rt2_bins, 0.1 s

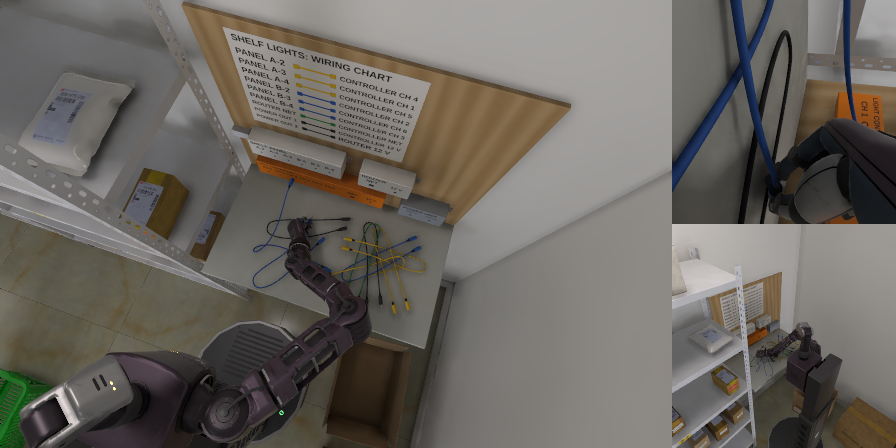R 588 -113 866, 71 -30 -64, 45 89 8, 0, tips 8 32 104, 20 46 106, 6 36 55, -8 34 50, -18 33 45. Base. Camera 250 -314 1977, 31 10 -94, 31 -95 1

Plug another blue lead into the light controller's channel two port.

0 128 128 128 128 128 128 255 129 129 127 128 128 128 128 128 128 128 128 128 128 128 128 128 128 128
